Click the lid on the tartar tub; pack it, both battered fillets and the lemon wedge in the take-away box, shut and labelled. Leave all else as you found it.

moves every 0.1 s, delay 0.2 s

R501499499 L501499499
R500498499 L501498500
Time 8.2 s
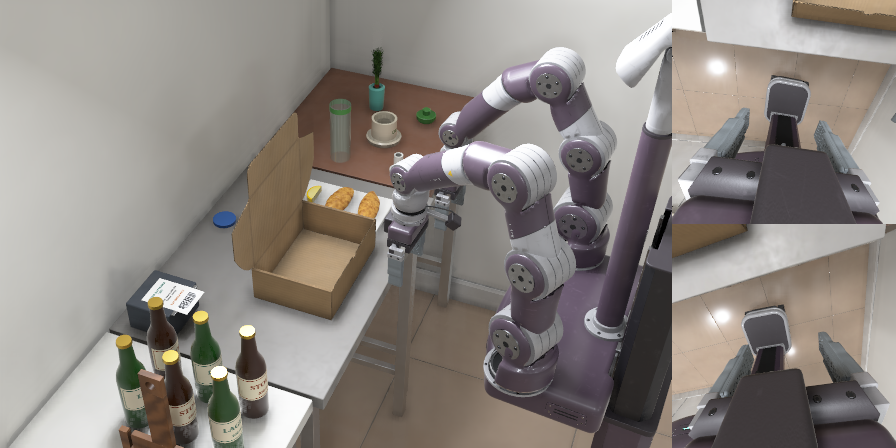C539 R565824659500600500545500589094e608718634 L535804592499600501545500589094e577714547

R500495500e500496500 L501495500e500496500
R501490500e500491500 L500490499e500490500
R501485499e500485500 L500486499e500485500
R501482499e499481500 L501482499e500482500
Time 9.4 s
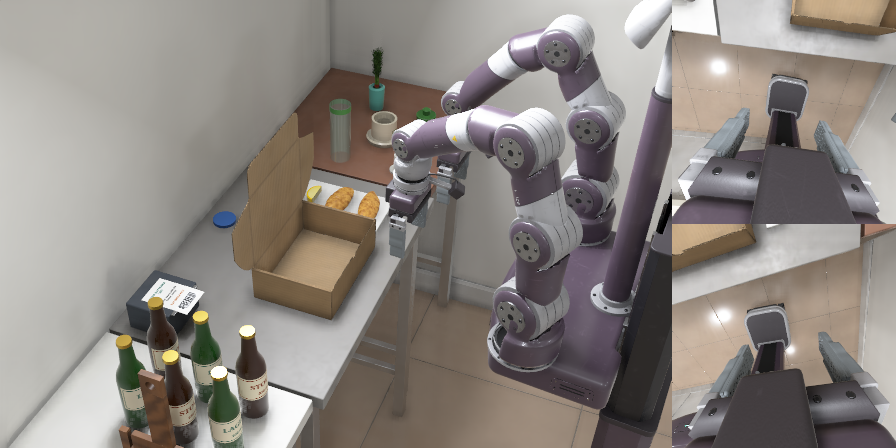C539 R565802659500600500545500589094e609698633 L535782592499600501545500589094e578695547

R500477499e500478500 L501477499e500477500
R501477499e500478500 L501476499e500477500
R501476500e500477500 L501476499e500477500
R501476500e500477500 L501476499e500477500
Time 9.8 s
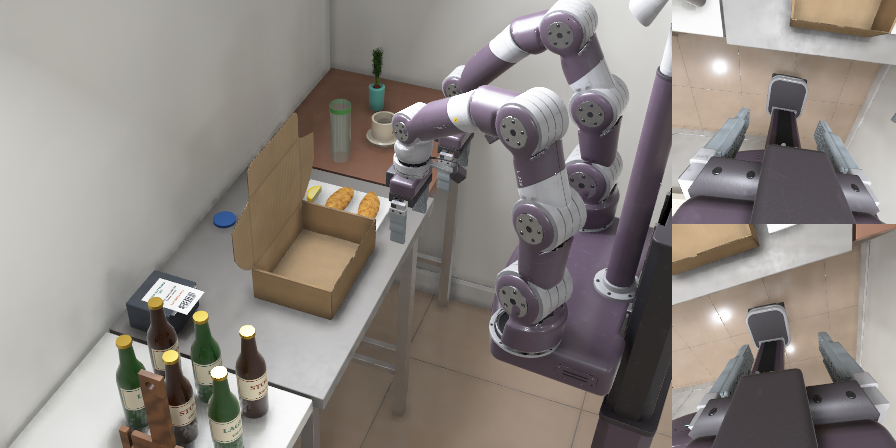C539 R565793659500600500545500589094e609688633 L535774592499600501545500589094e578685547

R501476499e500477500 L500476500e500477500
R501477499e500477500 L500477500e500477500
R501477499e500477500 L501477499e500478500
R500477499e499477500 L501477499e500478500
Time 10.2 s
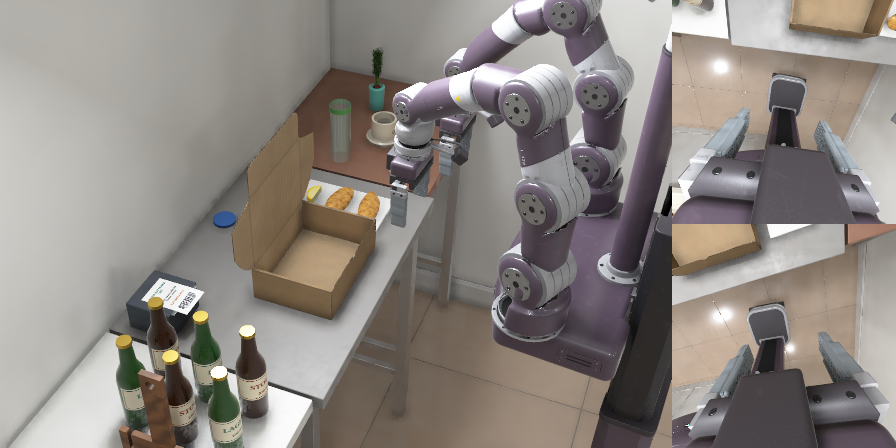C539 R565782659500600500545500589094e609679633 L535763592499600501545500589094e578675547

R500477499e499477501 L501478499e500478500
R501477499e500477500 L501477499e500478500
R501476500e501477500 L501476499e500477500
R501477500e500477500 L501476499e500477500
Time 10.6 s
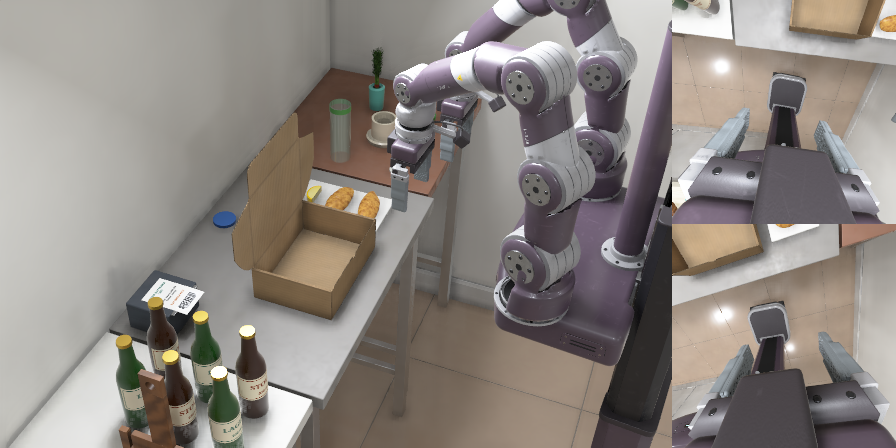C539 R565774659500600500545500589094e609669633 L535754592499600501545500589094e578666547

R501477499e499477500 L501477499e500478500
R501477499e500477500 L500477500e500478500
R500477499e500478500 L500477500e500478500
R500479499e499479501 L501479499e500479500
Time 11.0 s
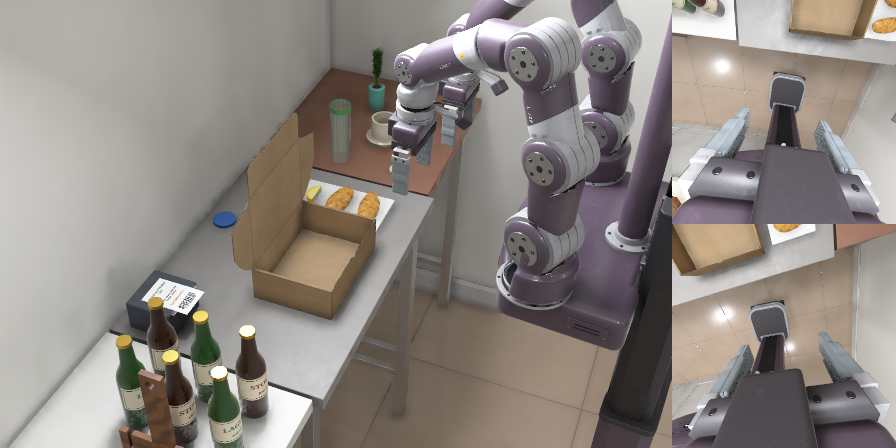C539 R565764659500600500545500589094e609659633 L535745592499600501545500589094e578656547

R501482499e498480502 L501483499e499480501
R501487499e497484502 L501487499e499483502
R501492500e498490501 L501492499e499490501
hold
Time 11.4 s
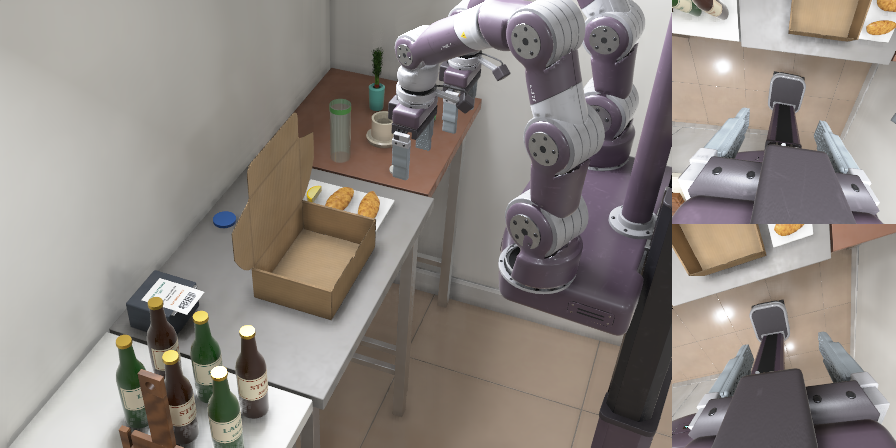C539 R565757659500600500545500589094e608651634 L535737592499600501545500589094e577648547

hold
hold
hold
R492500499500492500482 L500498495
R484501500500484500500 L499499491
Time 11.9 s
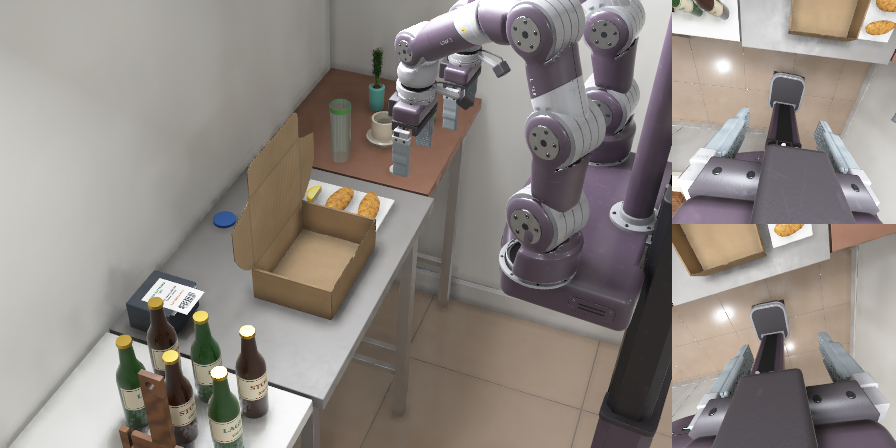C539 R565756659500600500545500589094e608650634 L535737592499600501545500589094e577647547

R480502501500481500500 L498499488
R480502502500481500500 L498499486
R480502501500480501500 L498499483
R481502501500480501500 L497499481
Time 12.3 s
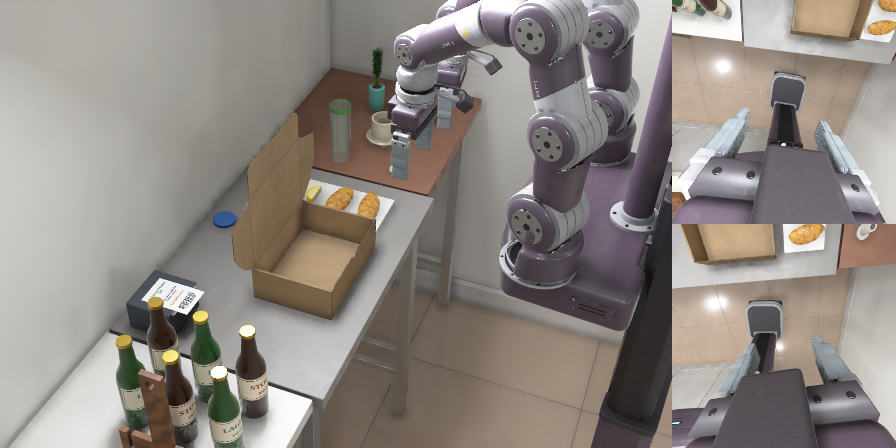C539 R557757660500600500521500598076e602652636 L535737588499600501545500589094e579647545

R482502501500481501500 L497499479e505496493
R483502501500481500500e491503503 L497499477e504494493
R482502501500481500500 L497499476
R482502501500481500500 L496499475
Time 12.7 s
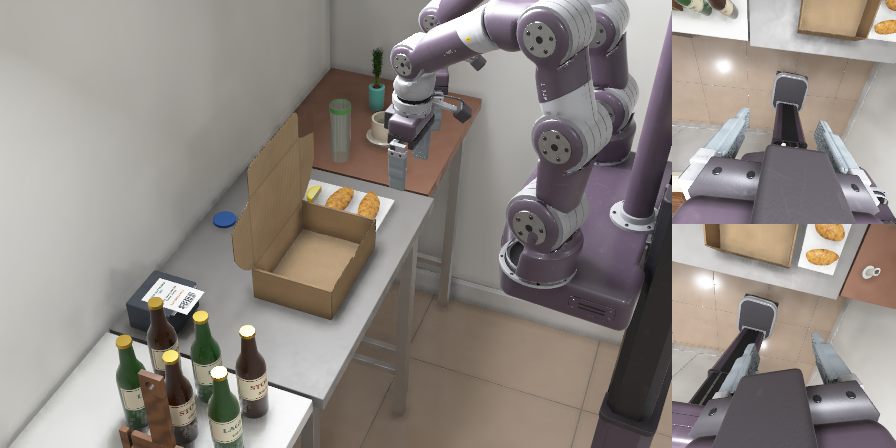C539 R549758661500600500492500600076e595655638 L533737580499600501545499589094e580645542

R482501502500480501500 L496499475
R482502501500480501500 L496499476
R482502501500481501500 L497499477
R482502501500481501500 L497499478
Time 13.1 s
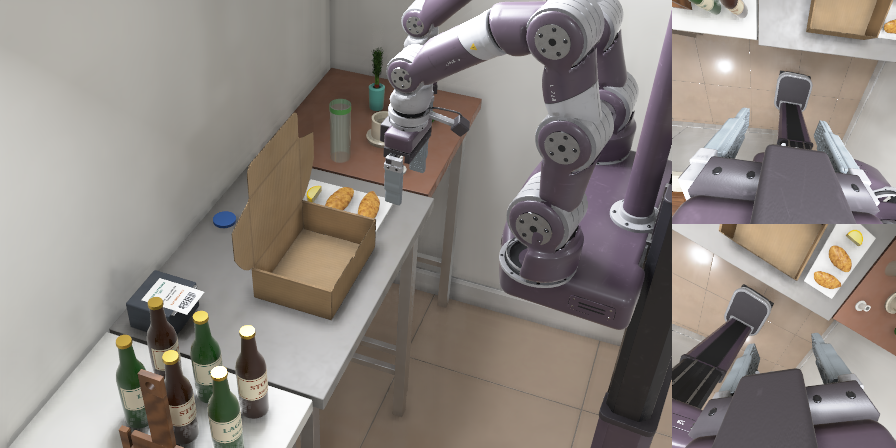C539 R541760661500600500463500593076e590659639 L531737569499600501545499589094e583645539

R482502502500481501500 L497499480
R482502502500481500500 L497499482
R482502501500481500500 L498499484
R481502501500481501500 L499499487500500500500
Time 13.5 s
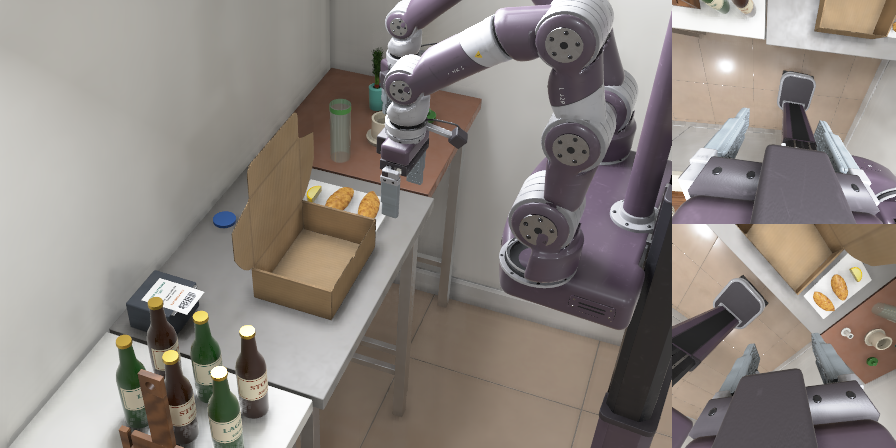C539 R533761662500600500439501579076e584663640 L529737561499600501545499589094e585644537

R482502501500481501500 L500499490
R484502502500483501500 L500499492
R491501501500490501500 L500499495
hold
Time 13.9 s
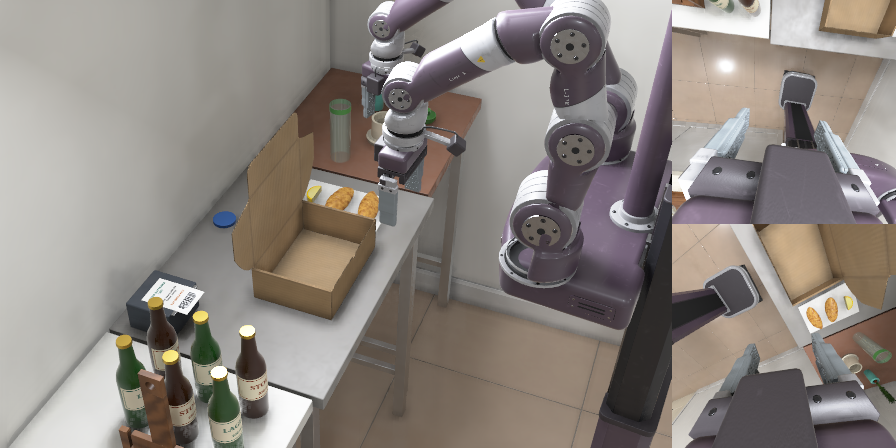C539 R525762663500600499419501559076e578667641 L528737556499600501545499589094e586644537

hold
R501499500501500500500
R501499500
hold
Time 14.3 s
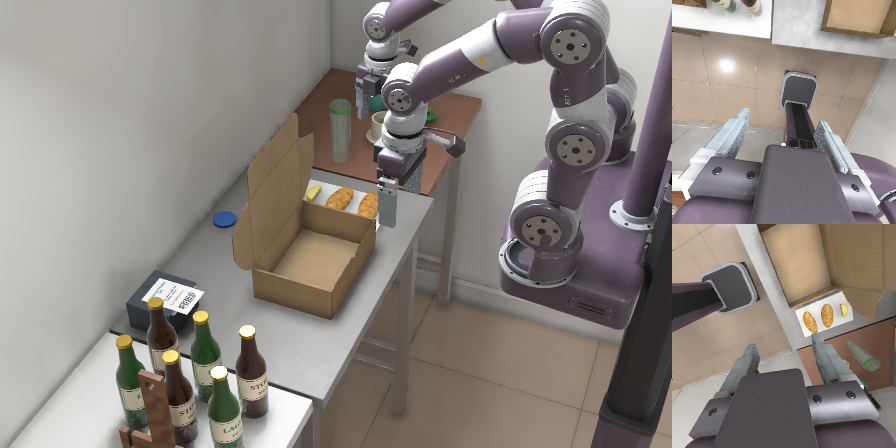C539 R524762663500600500418500557076e578668641 L528736556499600501545499589094e586644537

hold
hold
R502498499 L502499499
L503499499
hold
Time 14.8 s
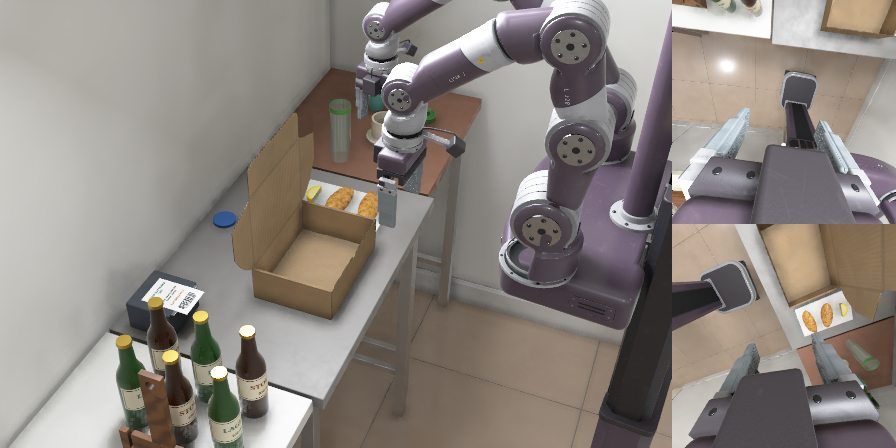C539 R524762663500600500418500557076e578668641 L528736556499600501545499589094e586644537

R502499500
L501499500
hold
B502499501
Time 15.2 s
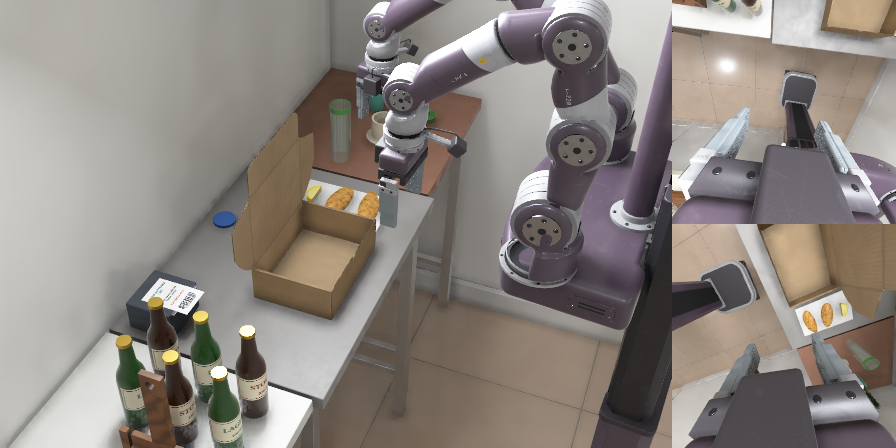C539 R524762663500600500418500557076e578667641 L528736556499600501545499589094e586644537

B508498503
B518495505
B528492508
B536490512
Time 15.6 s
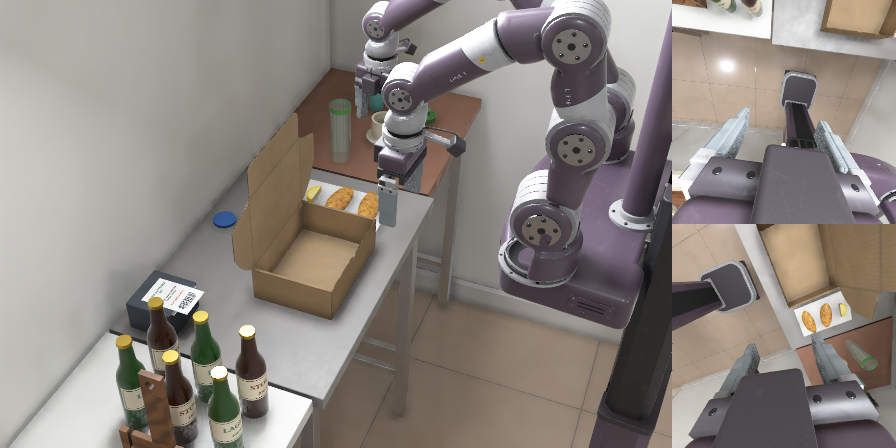C539 R522761664500600501417499556076e575667643 L527736557499600501545499589094e583644539

B544488514
B551486516
B556484518
B559483519
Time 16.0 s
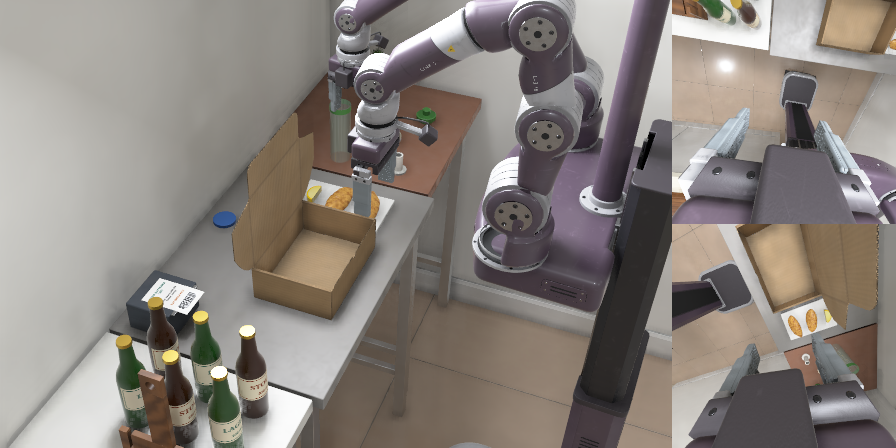C539 R503762673500600500415500553076e558667654 L513736566499600501541499591094e571644550

B562483520
B563483520
B563483520
B561484519
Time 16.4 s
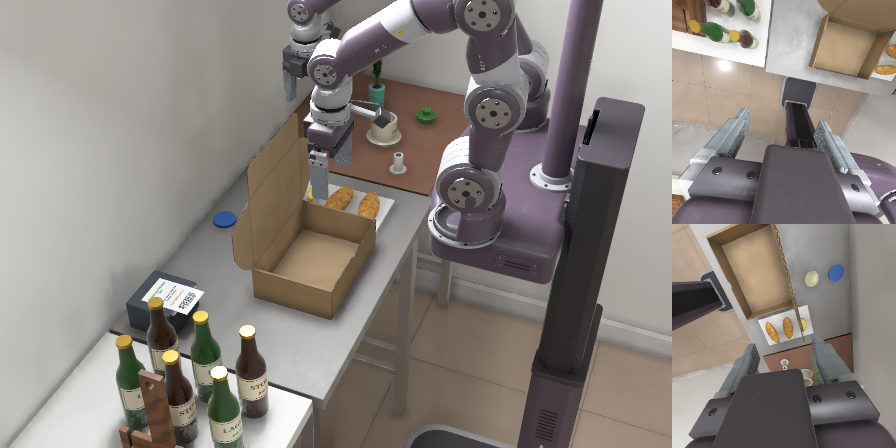C539 R478762684500600500412500548076e533667668 L493736578499600501536500593094e552644565

B557485518
B551486517
B545487515
B538489512
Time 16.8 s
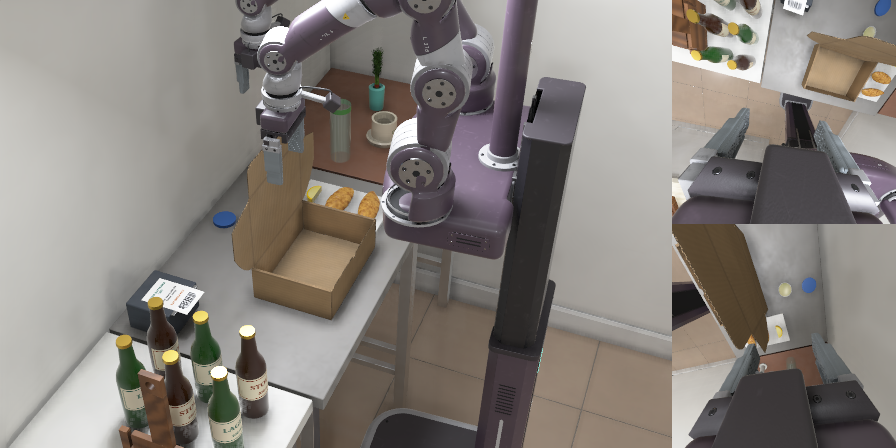C539 R452762693500600500410500543076e510667679 L473737588500600501531500595094e534644577

B529491509
B520494506
B510497503
hold
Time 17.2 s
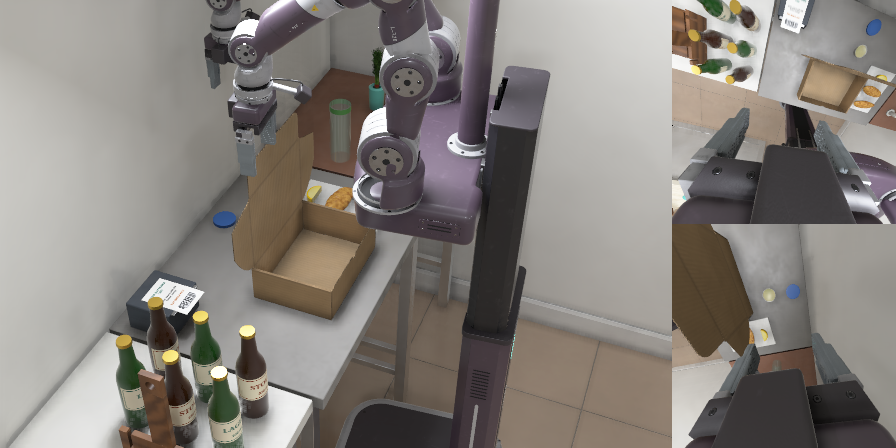C539 R439762697500600500408500540076e497667685 L463736593499600501528500596094e524644584

hold
R497508498
R487521499
R478534500500499500500
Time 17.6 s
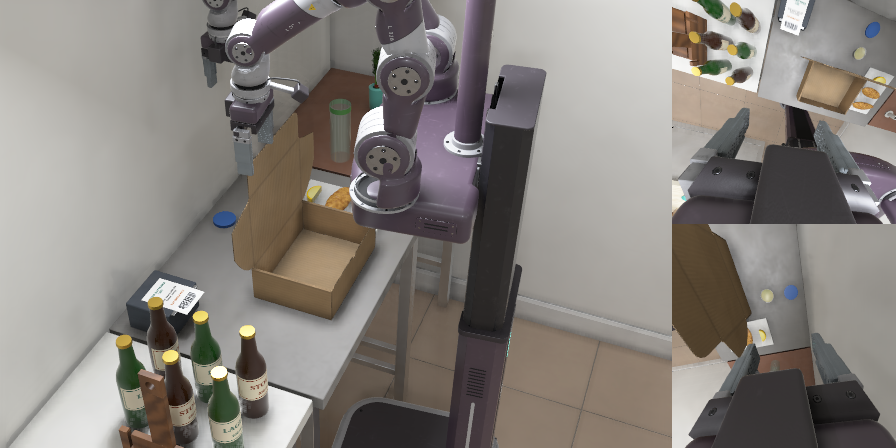C539 R439763696500600500408500540076e495668686 L464736592499600501528499596094e524644585

R476542500
R482549500
R489552499
R497553499
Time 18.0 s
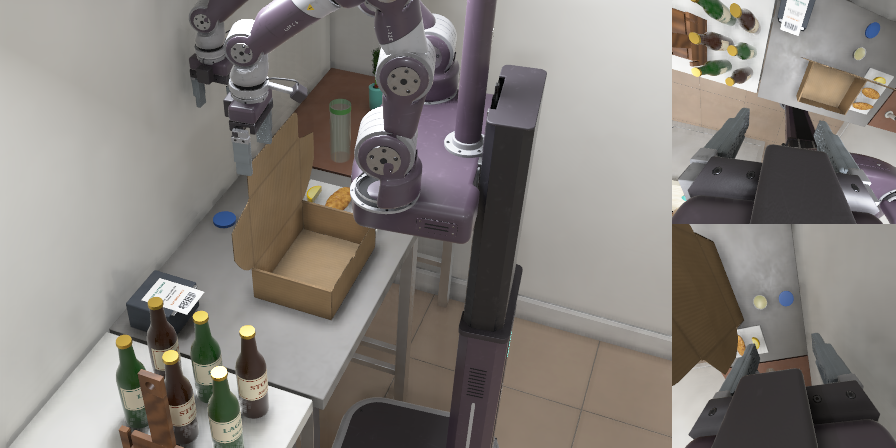C539 R429780696501600500408501539076e484682687 L462737593499600501528500596094e523644585

R501554500
R502555500
R501556501
R500556501
